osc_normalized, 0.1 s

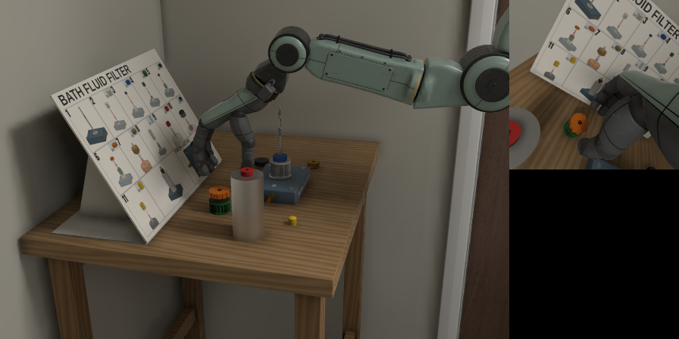R 724 163 87, 0 4 -100, 100 6 0, 58, tips 20 19 149, 27 97 150, 5 95 150, -16 96 145. Base. Camera 223 1148 522, 38 -85 -37, -92 -40 -2

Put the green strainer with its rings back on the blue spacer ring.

[0.013, 0.029, -0.024, -0.011, 0.000, 0.000, 0.05, 0.000, 0.000, 0.000, 0.000, 0.000, 0.000, 0.000, -0.006, 0.000, 0.000, -0.011, 0.000, 0.000, 0.000, 0.000]
